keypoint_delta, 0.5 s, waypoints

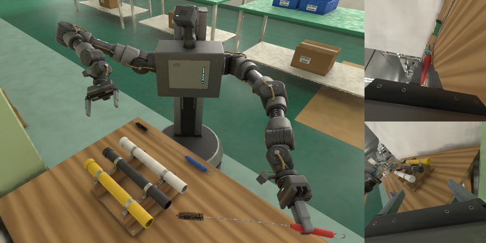R -319 554 736, 20 29 -94, -95 29 -11, 110. L 316 580 271, 2 9 -100, 0 100 9, 16. Camera 689, 0 64 77, 100 0 0

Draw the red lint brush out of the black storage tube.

R501500500 L529469542443480503437513508
